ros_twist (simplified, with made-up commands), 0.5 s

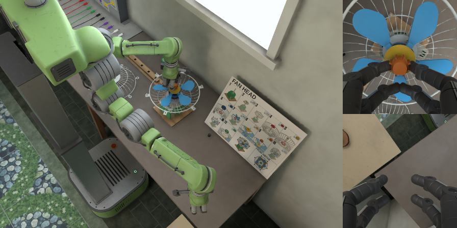R 122 -669 207, 0 1 -100, 56 83 1, 36, tips 19 -26 147, 18 26 146, -18 26 147, -18 -26 147. L 421 -179 206, -1 0 -100, -85 -52 1, 21, tips 19 18 146, 18 -19 146, -18 -5 141, -18 6 140. Base. Camera -165 -854 1350, 35 40 -84, 75 -66 0

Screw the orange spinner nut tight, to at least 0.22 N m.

right_twist: {linear: {x: 0.000, y: 0.000, z: 0.000}, angular: {x: 0.00, y: 0.00, z: 0.00}}
right_gripper: {position: 0.036}
right_thumb: {thumb_x: 0.000, thumb_y: 0.000, thumb_z: 0.000}
right_index: {index_x: 0.000, index_y: 0.000, index_z: 0.000}
right_middle: {middle_x: 0.000, middle_y: 0.000, middle_z: 0.000}
right_ring: {ring_x: 0.000, ring_y: 0.000, ring_z: 0.000}
left_twist: {linear: {x: 0.030, y: 0.003, z: 0.000}, angular: {x: 0.00, y: 0.00, z: -1.74}}
left_gripper: {position: 0.007}
left_thumb: {thumb_x: 0.000, thumb_y: 0.009, thumb_z: 0.008}
left_index: {index_x: 0.000, index_y: -0.013, index_z: 0.013}
left_middle: {middle_x: 0.000, middle_y: -0.013, middle_z: 0.011}
left_ring: {ring_x: 0.000, ring_y: 0.013, ring_z: 0.011}
cmd_vel: {linear: {x: 0.000, y: 0.000}, angular: {z: 0.000}}
